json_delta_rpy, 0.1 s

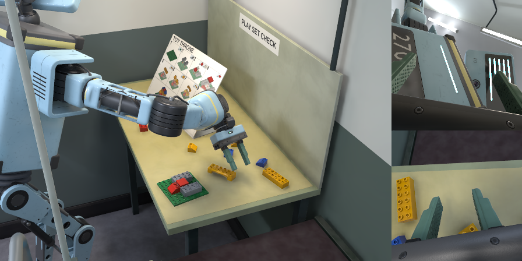R 397 -653 83, -19 -70 -69, -97 25 0, 44. L 233 109 240, -4 -82 57, 63 42 65, 110. Base. Camera -590 -1353 987, 62 57 -54, 67 -74 0

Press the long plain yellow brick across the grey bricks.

{"right": {"position": {"x": 17.3, "y": -14.5, "z": -2.7}, "rotation": {"roll": -0.3, "pitch": 0.1, "yaw": 0.6}}}
